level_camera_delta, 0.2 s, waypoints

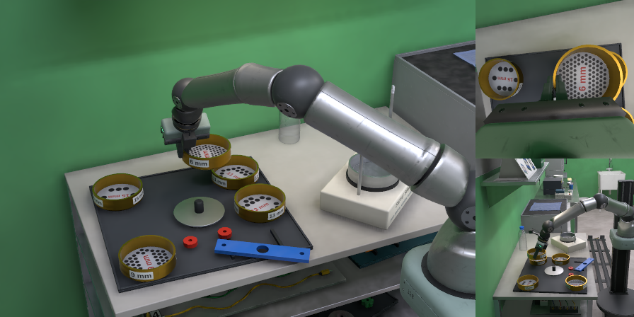R -152 910 1560, -13 90 40, 95 1 30, 5. Camera 1761, -1 51 86, 100 2 0

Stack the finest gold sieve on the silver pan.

R550485505500519499496
